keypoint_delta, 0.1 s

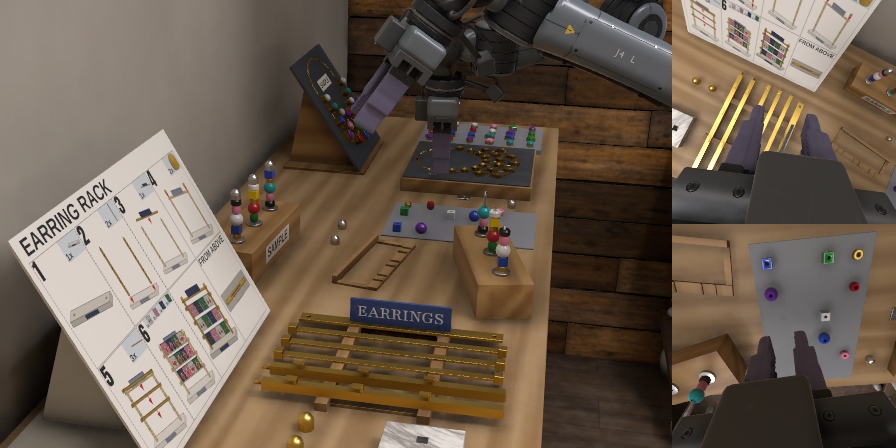R 184 530 1644, 0 100 0, 12 0 99, 22. L 41 328 1214, -57 82 -3, -5 -1 100, 40. Base. Camera 655, 0 36 93, 100 -1 0

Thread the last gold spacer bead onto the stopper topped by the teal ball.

R484525544498501501502500500 L500500500 B500500500
